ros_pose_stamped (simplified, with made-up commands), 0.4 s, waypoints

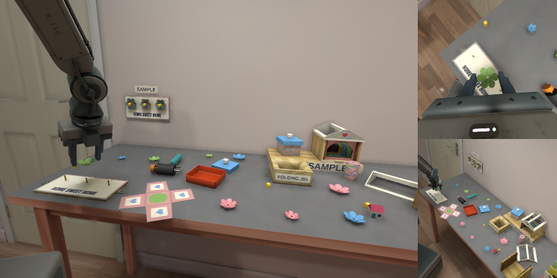R 457 -83 87, 36 23 -90, 54 -84 0, 50. Base. Camera -142 -286 294, 94 -23 -26, -23 -97 2
pose: {position: {x: 0.4567, y: -0.0830, z: 0.0865}, orientation: {x: -0.936, y: -0.274, z: -0.212, w: 0.062}}
gripper: {position: 0.0495}
base: {forward: 0.0000, left: 0.0000, turn_left: 0.000}

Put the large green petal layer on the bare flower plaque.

pose: {position: {x: 0.4647, y: -0.0664, z: 0.0625}, orientation: {x: -0.925, y: -0.305, z: -0.215, w: 0.073}}
gripper: {position: 0.0493}
